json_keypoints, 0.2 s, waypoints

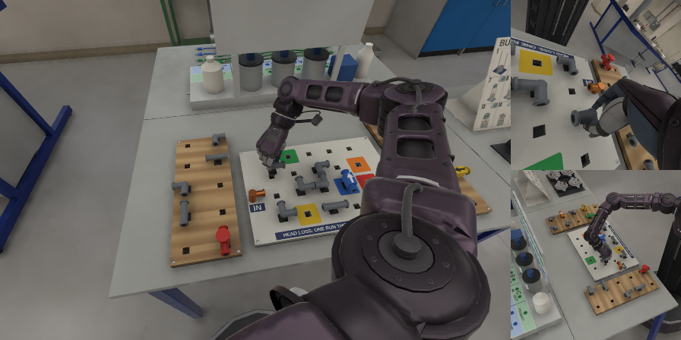R 400 -357 59, 0 -1 -100, -26 97 -1, 13, tips 13 20 105, 13 54 105, 5 37 60, -8 34 52, -18 34 47. Base. Head -40 52. Camera 109 -52 564, 48 -39 -78, -64 -77 0
{"arm": {"points": [399.6, -355.7, 179.1, 404.2, -372.7, 59.2, 395.7, -340.7, 59.0], "thumb": [12.8, 19.8, 104.6], "index": [12.6, 54.2, 105.1], "middle": [5.3, 37.0, 59.5], "ring": [-8.2, 34.4, 52.4], "little": [-17.6, 33.7, 47.1]}, "base": [0.0, 0.0, 0.000], "head": [-0.692, 0.900]}

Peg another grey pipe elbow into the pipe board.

{"arm": {"points": [399.9, -350.9, 177.3, 403.6, -365.6, 57.9, 398.5, -346.3, 57.0], "thumb": [12.5, 24.8, 103.8], "index": [13.0, 50.0, 104.0], "middle": [5.2, 36.8, 60.2], "ring": [-8.3, 34.4, 52.3], "little": [-17.3, 33.7, 47.0]}, "base": [0.0, -0.1, 0.001]}
